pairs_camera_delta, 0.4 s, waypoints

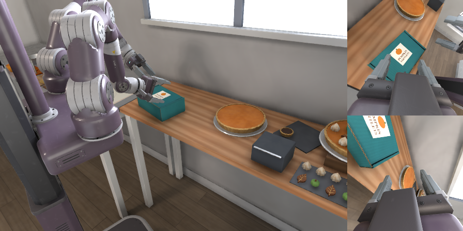R -45 -109 1118, 75 9 65, 32 -91 -25, 80. L -130 -205 1276, 67 74 2, -40 38 -83, 76. Base. Camera 675, -9 -84 -53

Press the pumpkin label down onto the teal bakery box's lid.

R: position x=+0 y=+0 z=+0 | L: position x=+38 y=+61 z=-17 rotation rx=-0.3 ry=-1.8 rz=-1.1 grip=-10 | base forward=+0 left=+0 turn_left=+0.0
